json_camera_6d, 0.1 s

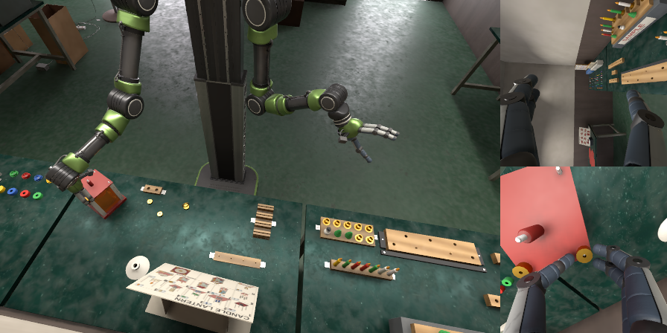R -701 131 1099, 0 61 79, 72 54 -42, 26, tips 0 -22 145, 12 22 147, -12 21 146. L 442 -63 877, 77 60 -23, -14 50 86, 126, tips 0 75 145, 12 -74 147, -12 -74 147. Base. Camera 1176, 3 -58 -81
{"right": {"position": [-0.701, 0.131, 1.099], "rotation": [0.690, -0.575, 0.440, 0.724, 0.544, -0.424], "gripper": 0.026, "thumb": [0.000, -0.022, 0.145], "index": [0.012, 0.022, 0.147], "middle": [-0.012, 0.021, 0.146]}, "left": {"position": [0.442, -0.063, 0.877], "rotation": [-0.627, 0.627, -0.463, -0.135, 0.497, 0.857], "gripper": 0.126, "thumb": [0.000, 0.075, 0.145], "index": [0.012, -0.074, 0.147], "middle": [-0.012, -0.074, 0.147]}, "base": [0.000, 0.000, 0.000]}

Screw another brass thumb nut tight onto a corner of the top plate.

{"right": {"position": [-0.689, 0.118, 1.081], "rotation": [0.638, -0.614, 0.465, 0.770, 0.503, -0.392], "gripper": 0.030, "thumb": [0.000, -0.024, 0.145], "index": [0.012, 0.024, 0.147], "middle": [-0.012, 0.023, 0.146]}, "left": {"position": [0.442, -0.064, 0.877], "rotation": [-0.627, 0.627, -0.463, -0.136, 0.497, 0.857], "gripper": 0.126, "thumb": [0.000, 0.075, 0.145], "index": [0.012, -0.074, 0.147], "middle": [-0.012, -0.074, 0.147]}, "base": [0.000, 0.000, 0.000]}
